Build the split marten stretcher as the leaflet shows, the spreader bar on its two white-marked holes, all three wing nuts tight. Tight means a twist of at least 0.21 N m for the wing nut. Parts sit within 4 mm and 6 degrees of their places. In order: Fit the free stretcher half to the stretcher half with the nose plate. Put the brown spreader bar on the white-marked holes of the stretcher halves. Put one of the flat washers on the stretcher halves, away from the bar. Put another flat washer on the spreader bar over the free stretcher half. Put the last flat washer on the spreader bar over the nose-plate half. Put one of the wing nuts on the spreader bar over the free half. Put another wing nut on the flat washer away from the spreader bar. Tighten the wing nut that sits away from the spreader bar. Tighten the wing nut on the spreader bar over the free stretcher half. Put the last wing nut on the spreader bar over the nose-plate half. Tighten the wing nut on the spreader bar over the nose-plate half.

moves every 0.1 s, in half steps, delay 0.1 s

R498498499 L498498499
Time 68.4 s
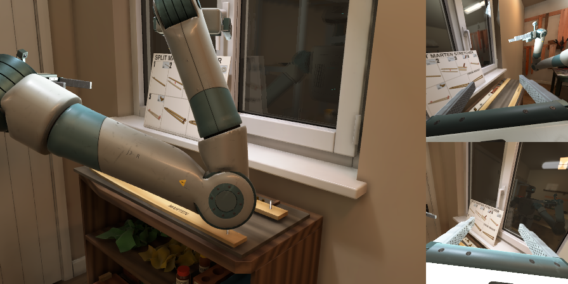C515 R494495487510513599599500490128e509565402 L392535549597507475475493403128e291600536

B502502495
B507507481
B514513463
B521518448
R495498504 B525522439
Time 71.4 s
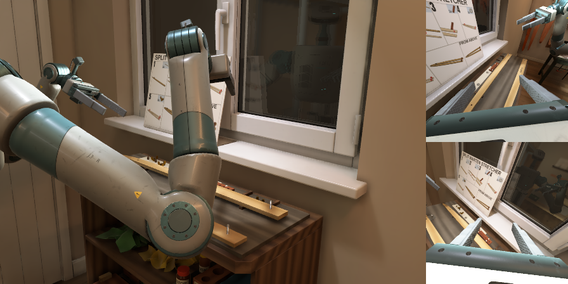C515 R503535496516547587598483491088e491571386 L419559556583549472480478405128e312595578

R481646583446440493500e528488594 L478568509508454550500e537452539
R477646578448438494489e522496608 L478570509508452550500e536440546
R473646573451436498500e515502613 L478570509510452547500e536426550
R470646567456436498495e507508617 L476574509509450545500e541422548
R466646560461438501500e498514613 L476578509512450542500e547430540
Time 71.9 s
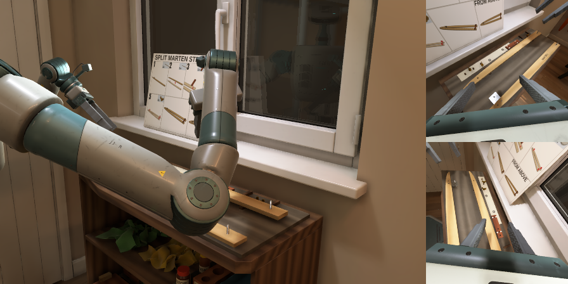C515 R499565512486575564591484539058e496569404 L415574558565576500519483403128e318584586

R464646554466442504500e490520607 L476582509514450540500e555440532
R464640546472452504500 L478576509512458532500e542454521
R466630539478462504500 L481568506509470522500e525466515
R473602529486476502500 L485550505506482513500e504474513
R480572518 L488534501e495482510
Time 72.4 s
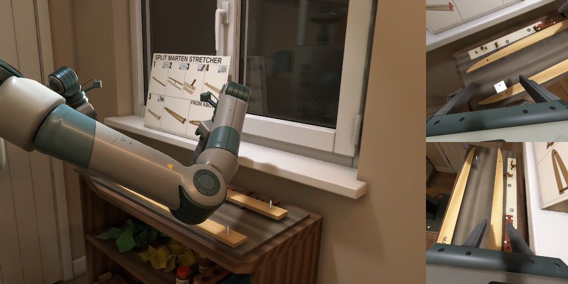C515 R493594523464586537571499570058e494573424 L411590560543588522549498413128e326573592

R490540509 L492518500501496504500e493488506
L496508499
hold
hold
hold
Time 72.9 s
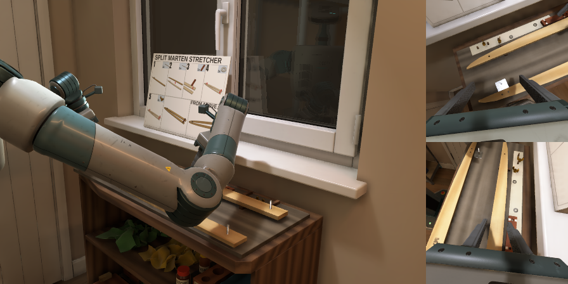C515 R491601525463586535569500573058e492576427 L410593560540588525552500415128e326570594

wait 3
R498496499 L497496497
hold
hold
R498496499
hold
hold
R493502504
R488510508
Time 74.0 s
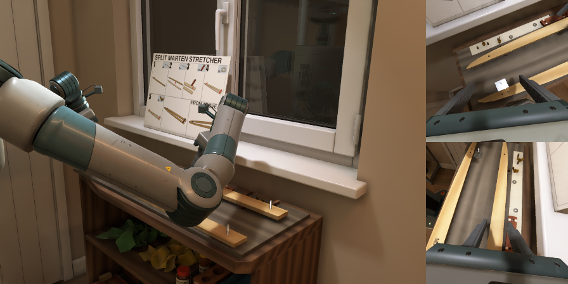C515 R491601525463586535569500573058e492576427 L410593560540588524552500415128e326570594

R484518511
R486524510
R492524507
R495522504
R498514501
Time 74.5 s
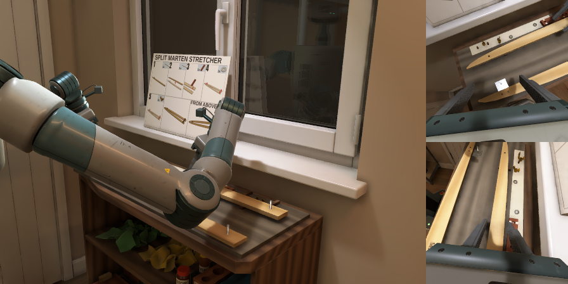C515 R489604527463586534569500573058e491578428 L410593560540588524552500415128e326570594

hold
hold
hold
R498498499500500500460
R498498499500500500460
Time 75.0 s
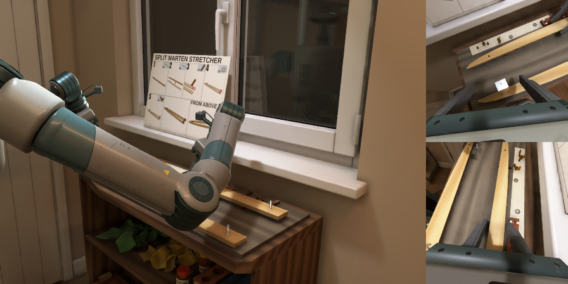C515 R489606527463586535569500573058e491579428 L410593560540588524552500415128e326570594

R498498499500500500460
R498498499500500500490
R498498499500500500490
R498498499500500500490
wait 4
R498486499
R497472497
R488458489501498498500
R476454476
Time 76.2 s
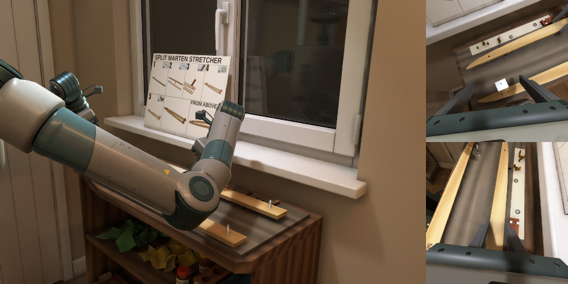C515 R489605527463586534569500573042e491578428 L410593560540588524552500415128e326570594

R458466456500494500500
R441482436501494502500e510492441
R430496425499492502500e507496425
R429502421501492502500
R436502433501492502500
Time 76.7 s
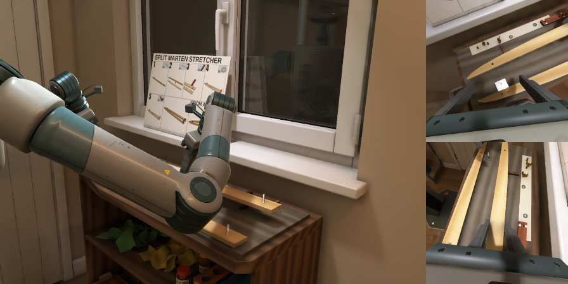C515 R479600517463587534566499575042e493577416 L410593560540588524552500415128e326570594

R452502450
R471500471
R485500486498498501500
hold
hold
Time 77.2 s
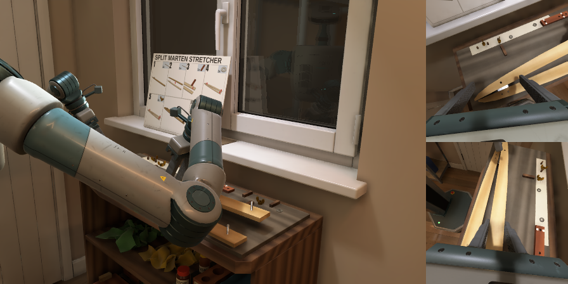C515 R472601509461586533564500577042e492578410 L410593560540588524552500415128e326570594

hold
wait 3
R499498502
R501500502
R501504502
R500508500
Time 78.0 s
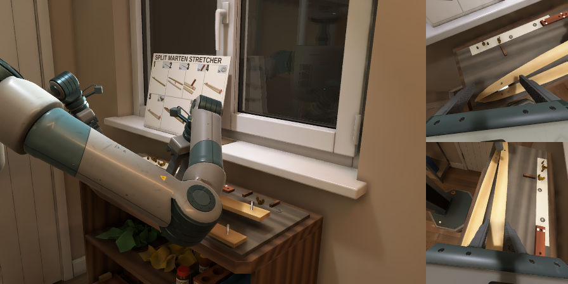C515 R472601509461587532564500577042e492577410 L410593560540588524552500415128e326570594

R498512501
R498514501
R498520499
R498524499
R498526499
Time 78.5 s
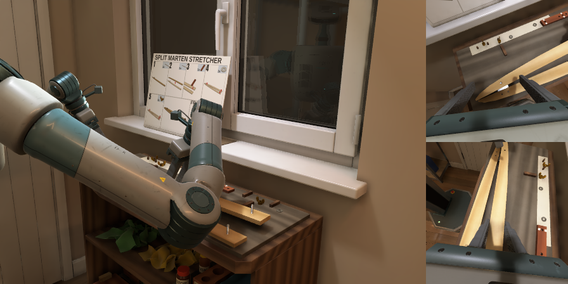C515 R472604509461587532564500577042e492578410 L410593560540588524552500415128e326570594

R498524499
R498516499
hold
hold
hold
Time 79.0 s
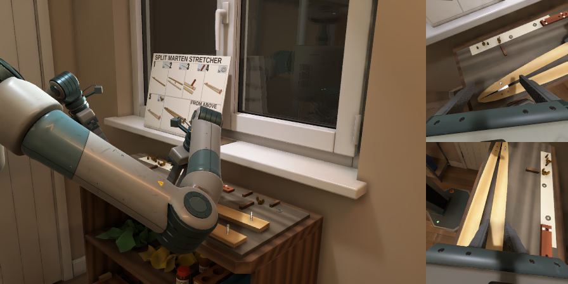C515 R472608509461586532564500577042e490580409 L410593560540588524552500415128e326570594

hold
R498498499500500500514
R498498499500500500510
hold
hold
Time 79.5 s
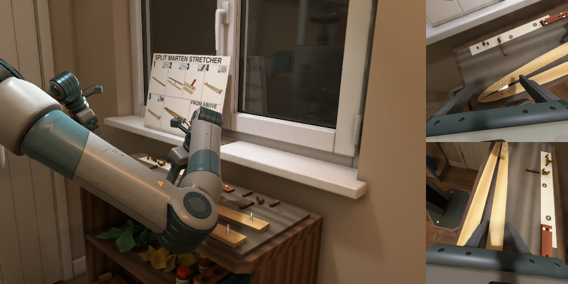C515 R472608509461586532564500577052e490580408 L410593560540588524552500415128e326570594

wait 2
R500486500
R500472500498504501500
R508456506490520503500
R515448510479540506500
R524452516469562509500
R526464517462580511497
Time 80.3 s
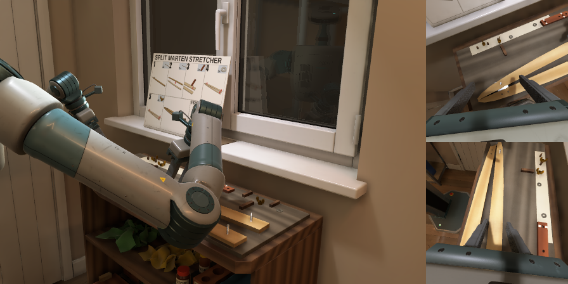C515 R473603510463587532571504571052e492578411 L410593560540588524552500415128e326570594

R528476519458590512500e523460541
R528482519459594510500e527448536
R530486516461596509500e525450534
R528488517462598507496e524446532
R530490516466600506500e518456534
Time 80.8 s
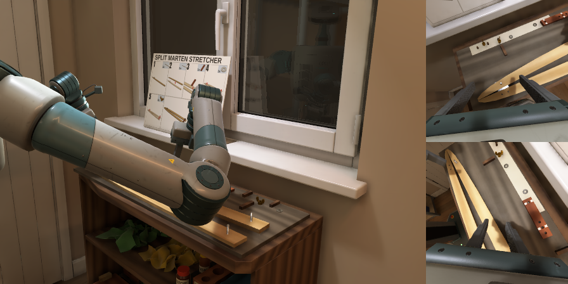C515 R480598514474593525597525508045e498568420 L410593560540588524552500415128e326570594

R528492519468600505500e515458537
R528494517472600504500e513460536
R528496517473602502496e515454535
R528496517475602499500e511462536
R528498517479602498500e511456536
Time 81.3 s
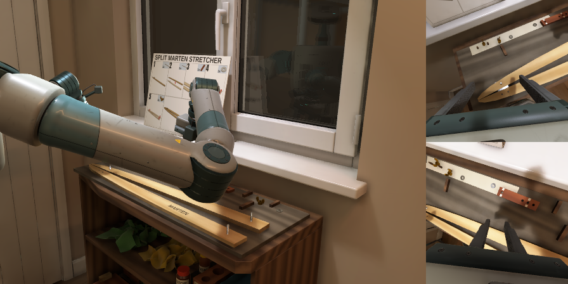C515 R486597518486597518576522439041e501559426 L410593560540588524552500415128e326570594

R528500519480604497500e507466538
R530500518484604496496e505466538
R530502518486604494500e503470539
R530504518489604493500e503464539
R530506518491604490500e500472542
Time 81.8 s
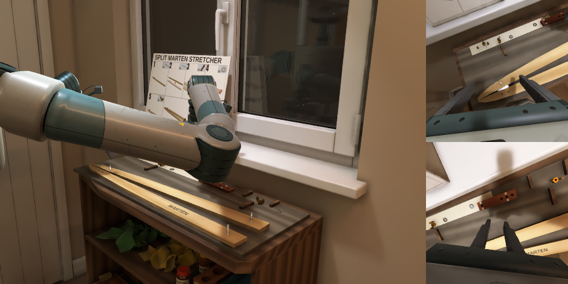C515 R491597521497599511523511403037e502553432 L410593560540588524552500415128e326570594

R531508520493604490500e501466539
R533512519497604488500e498474542
R535516521498602486500
R533522519500584487500
R528526517501564489500
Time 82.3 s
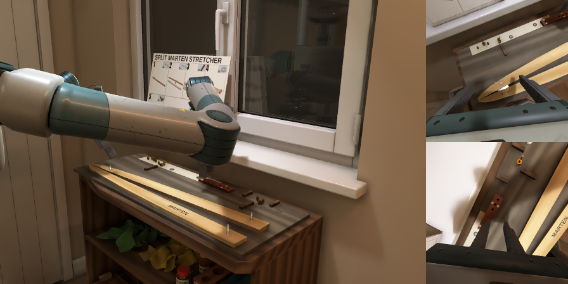C515 R498600525510599503453507412037e502547440 L410593560540588524552500415128e326570594

R518520511502538493500
hold
hold
hold
hold
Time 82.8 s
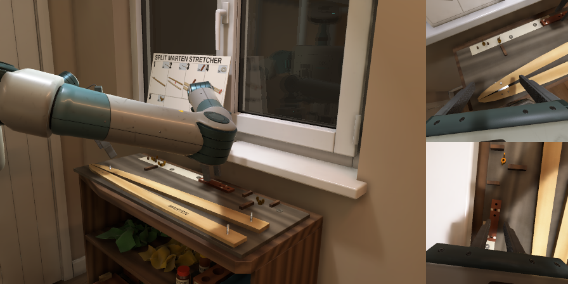C515 R502603528515599500430511429037e500549444 L410593560540588524552500415128e326570594

R506504500
R515512500
R521520500
R521526500
R516526499
R508524500498500501500
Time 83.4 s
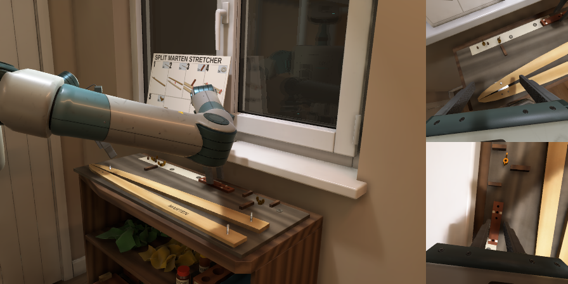C515 R505607528515599500430510429037e500551443 L410593560540588524552500415128e326570594

R496518495495500504500
R487510491492502507500
R483506484488502510500
R483502484489502512500
R486500487
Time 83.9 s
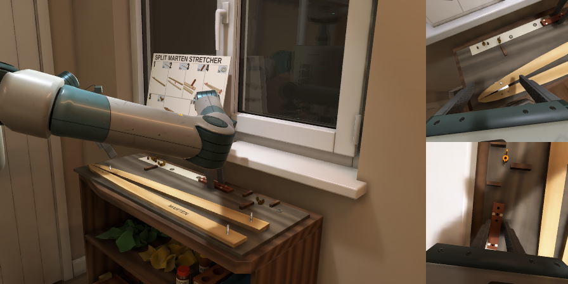C515 R505610527512599496429506429037e499552445 L410593560540588524552500415128e326570594

hold
R494498495499500502500
hold
hold
R499498498500500500463
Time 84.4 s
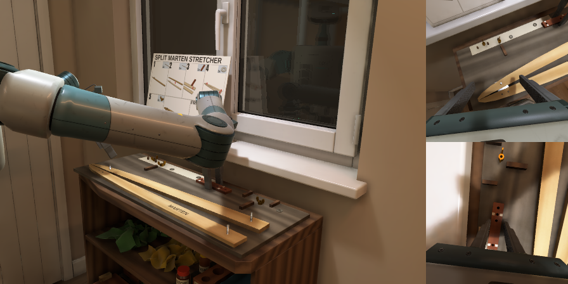C515 R503610526507599493429500430037e499552446 L410593560540588524552500415128e326570594

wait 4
R498498499
hold
hold
R498486499
R499470496500498500500
R505446475500486500500e517456480
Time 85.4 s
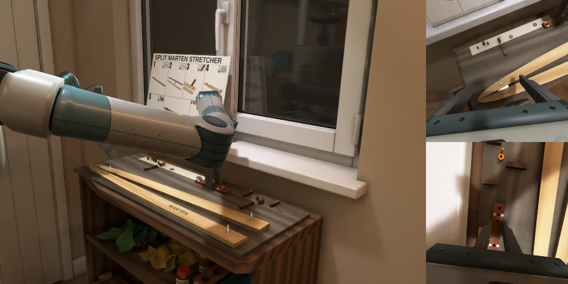C515 R503610526507599493429500430029e499552446 L410593560540588524552500415128e326570594

R510430449501470502500e528440452
R519430415501442504500e534440411
R523442389502418506500
R527460373500402506500
R530472368501396504500
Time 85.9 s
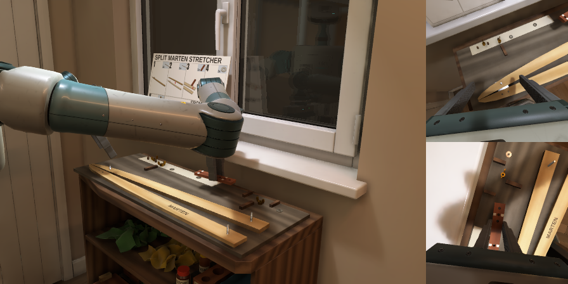C515 R507598512508600496456500410029e505541427 L410593560540588524552500415128e326570594

R529482366501394502500
R529488366501392502500
R529494364500392500500
R528500362501394498500
R528508362501398498500
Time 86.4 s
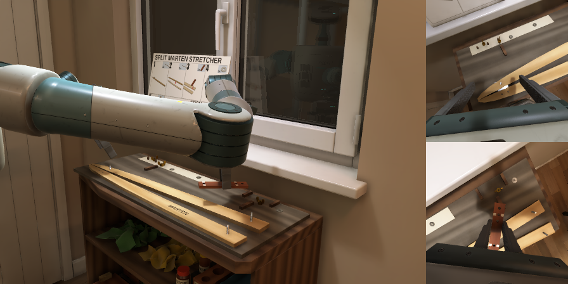C515 R512595488507600502522501402029e506537402 L410593560540588524552500415128e326570594

R527516367501408496500
R522518391501430498500
R516518420501456498500
R508512456
hold
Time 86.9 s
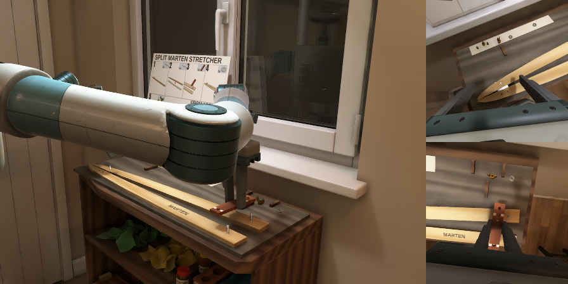C515 R518598464507599508572501430029e499534375 L410593560540588524552500415128e326570594

R498500494
hold
hold
hold
hold
hold
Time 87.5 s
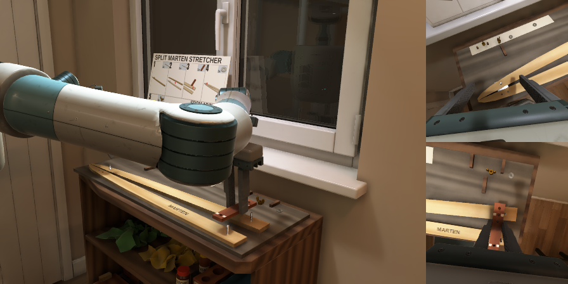C515 R518599461507599508574501433029e498533372 L410593560540588524552500415128e326570594

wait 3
R496498501
hold
hold
R505498494496498501500
R512498490495498504500
R520498484492500507500
R522498481492500507500
R518500484
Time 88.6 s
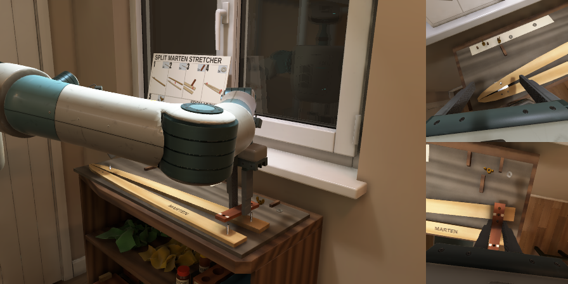C515 R521600460504600505574500433029e498533373 L410593560540588524552500415128e326570594

R510504491496500501500
R503506495
R499508498
R498506499
R498504499
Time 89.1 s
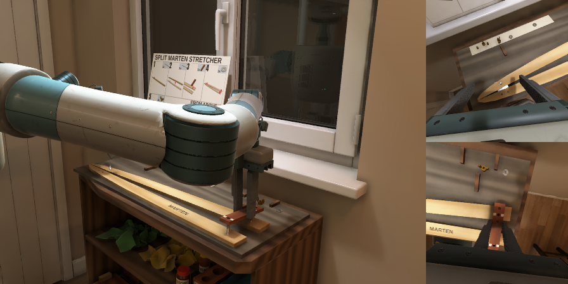C515 R523601458503600503574500433029e498534374 L410593560540588524552500415128e326570594

R496504499503500497500
R498502499507500494500
R498502499510500491500
R498500499510500491500
hold
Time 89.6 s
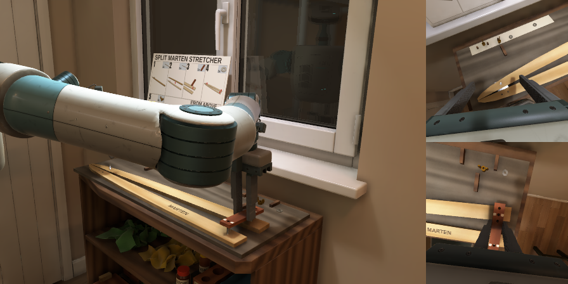C515 R523602458506600506574500433029e497534372 L410593560540588524552500415128e326570594

hold
hold
hold
R496504499
R496510499
R498516499
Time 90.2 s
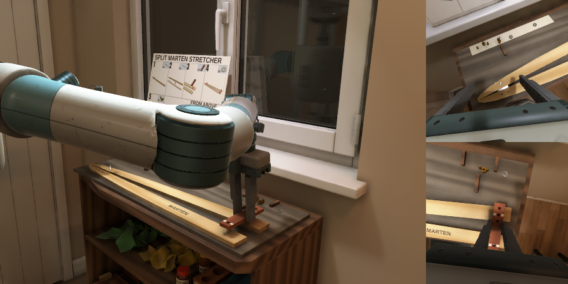C515 R523603458508599508574500433029e497533370 L410593560540588524552500415128e326570594

R498518501
R498518501
R498516501
hold
R498502499500500500514
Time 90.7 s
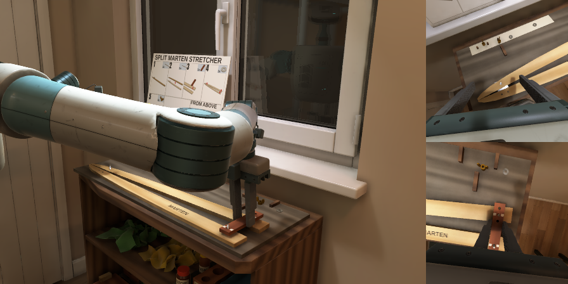C515 R523607458508599508574500433029e496535370 L410593560540588524552500415128e326570594

R498498499500500500513
hold
R498498501
hold
hold
R496484501 L511500501e503486510
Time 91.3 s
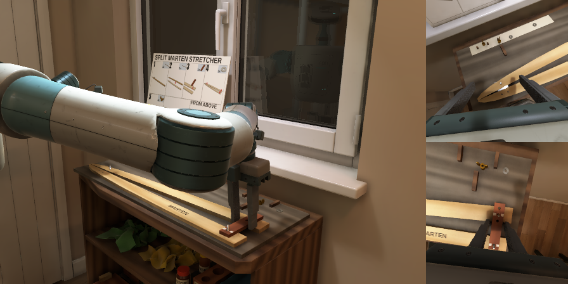C515 R523607458508599508574500433042e496535370 L410593560540588524552500415128e326570594

R499470502499502498500 L526502505500500500496e515466514
R513452517500516492500 L557504508499502498500e530448518
R529444535500532485493 L585506512499502498475e551454512
R549450559501554477500 L607508516501506498500
R564462577505574467494 L618508519501506498469
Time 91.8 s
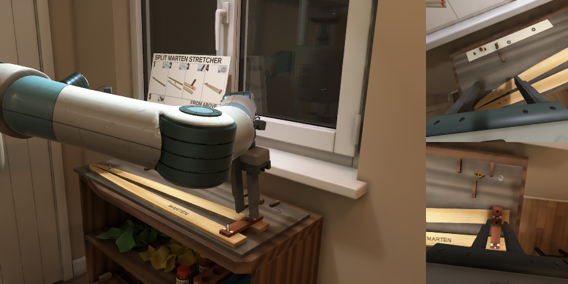C515 R526600461513599507567497426035e498534372 L420594561540588524551500414099e330564596

R574478587509586460500 L620508519501508496500
R577490590516588456497 L618508517501510496468
R577506590520584454500 L615512516501510496500
R574518587522576456500 L615514516503510495487
R560526570517558466500e509538595 L613520517503510495500
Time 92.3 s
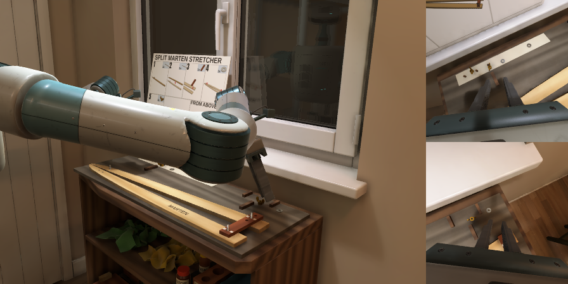C515 R541598478540591499514493401026e503540392 L444597565542588522546500411026e345562593

R542526550512536478500 L609526516503508495500
R523518527507518488500 L585526512501506496500
L560522505
L532514503
R498498501
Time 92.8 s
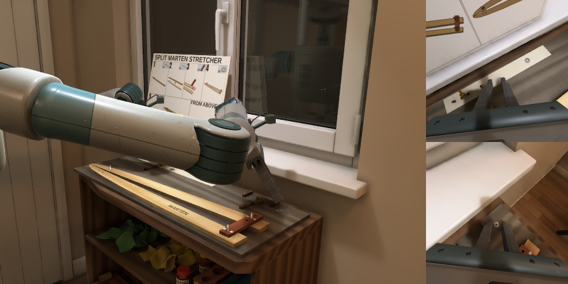C515 R548602487551586496492500400026e505545405 L463602568545587521542500409026e357563588

hold
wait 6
R498496499
hold
hold
R504506499 L503506503
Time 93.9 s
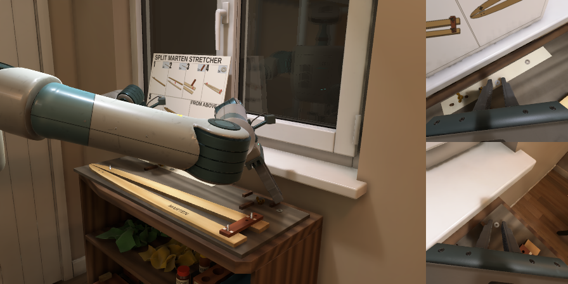C515 R548602487551586496492500400026e505545405 L464602568546586521542500409026e358564587

R510516497 L510514505
R514526498 L514526506
R516532497 L514530506501500502500
R510530499 L508530506
R504526499 L503526503
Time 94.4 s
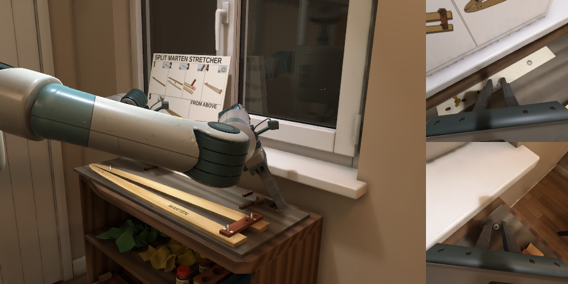C515 R551607486551586496492500400026e504546405 L467607569545587521542500409026e359565586

R499516498
hold
hold
hold
L498500501
R498500501500500500496 L498500501500500500496
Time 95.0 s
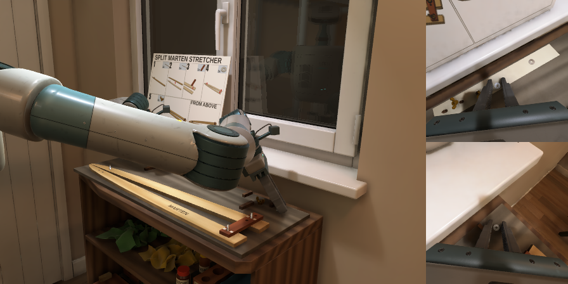C515 R552610486552586496492500400026e504548405 L467609569545587521542500409025e359566585

hold
R498500501500500500496 L498500501500500500496
hold
R498500501500500500496 L498500501500500500496
hold
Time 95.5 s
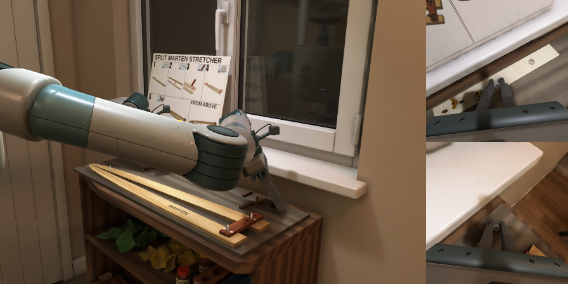C515 R552610486552586496492500400019e504548405 L467609569545587521542500409018e359566585

R498500499500500500496 L496500501500500500496
hold
R498500499500500500496 L496500501500500500496
R496500499500500500505
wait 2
R498500501
hold
R498498501 L498498499
R498488501 L498486499
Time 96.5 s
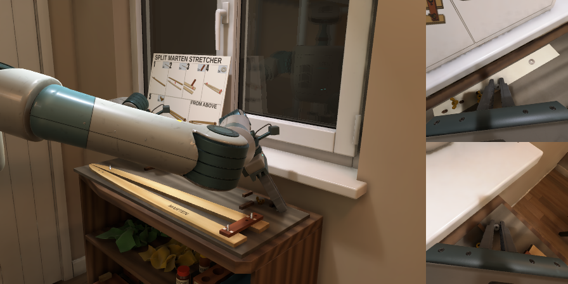C515 R552610486552586496492500400016e504548405 L467609569545587521542500409016e359566586

R495474497 L491468498
R483450486500494500500 L467444493
R467434472500486500500 L433430486499498498500
R447432453501474502500 L400434480500494500500
R432444439499466502500 L377446472500492500500
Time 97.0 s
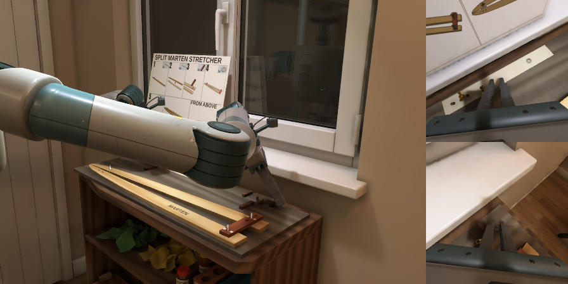C515 R549603484552586498496500400016e504545401 L461601568545587521543500410016e357564588

R423462429499460502500 L362466470500490500500
R417478424499458502500 L355480470501490502500e419502528
R415492425500458500500 L354492470499490502500
R418502428500460500500 L354502470499490502500
R432508441500470500500 L355514470499492502500
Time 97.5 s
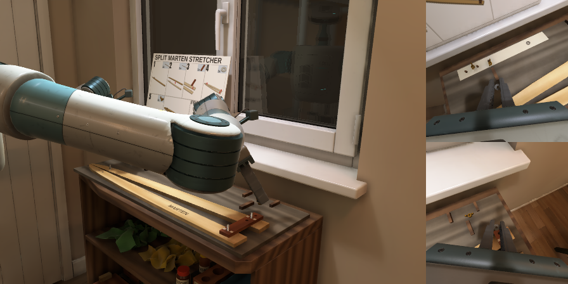C515 R534596470550586512524500403016e500539379 L434595562544586524548500412016e341563594

R450512457500480500500 L364522471501492502500
R470508476 L391526478
L422526483
L453520491
L477510494498498501500
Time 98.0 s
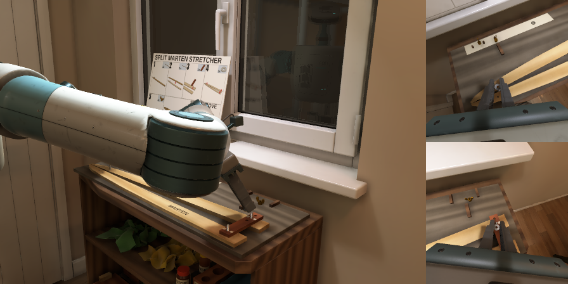C515 R526598463549585518535500406016e494535366 L411600557543587526552500414016e324568595

hold
L496500499
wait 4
L496498501
hold
hold
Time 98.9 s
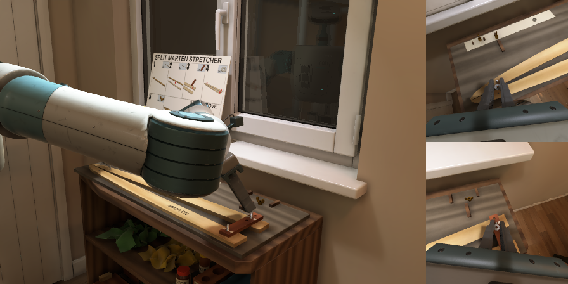C515 R526598463549586518535500406016e494535366 L410601557542587526552500415016e323569595

L498500501
hold
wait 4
R507500504 L506500505
R517502508 L513500509
R520506511 L520502513
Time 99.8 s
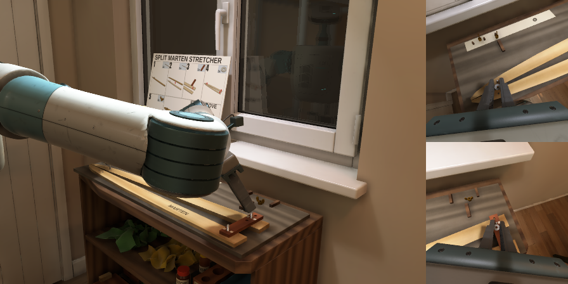C515 R526598463549585518535500406016e494535366 L410601557542587526552500415016e323569595

R515506508 L523504514
R507506504 L517504509
R502506501 L508504506
R498506501 L501504502
R498506499 L498506501
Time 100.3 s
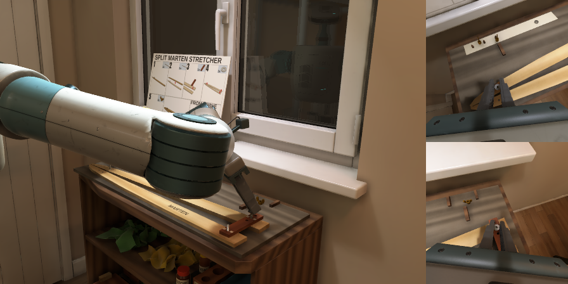C515 R530600464549586518535500406016e495536367 L414602559542587526552500415016e324569595

R498504499 L498508501
L498508501
hold
hold
hold
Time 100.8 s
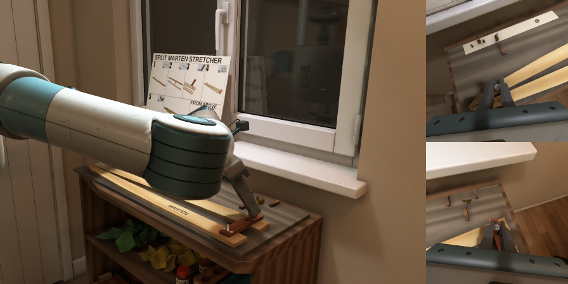C515 R530601464549586518535500406016e495536367 L414604560542587526552500415016e324570594

R498502501500500500490 L498504499500500500490
R498508501 L498508499
R496512501 L498514499
R496512501 L496514499
R496508501 L496510499
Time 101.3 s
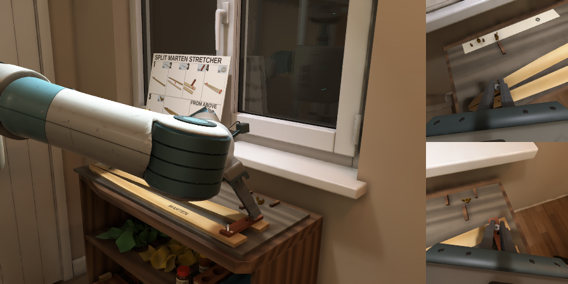C515 R530603464548586518535500406016e495537367 L414605559542587526552500415015e324570594

R498504501500500500514 L498504501500500500515
R498500501500498500512 L498500501500500500512
Re502492501
hold
hold
